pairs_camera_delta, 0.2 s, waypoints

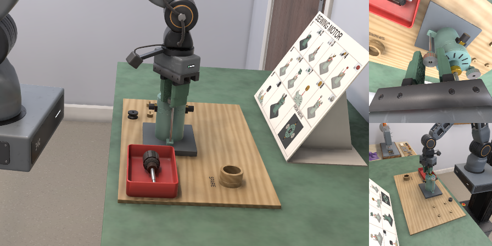R -23 -55 1340, -8 92 39, -63 -35 70, 25. Base. Camera 1409, 8 -92 -39

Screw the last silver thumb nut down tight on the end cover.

position x=+0 y=+0 z=+0 rotation rx=+0.2 ry=-2.7 rz=-1.2 grip=+12 | base forward=+0 left=+0 turn_left=+0.0
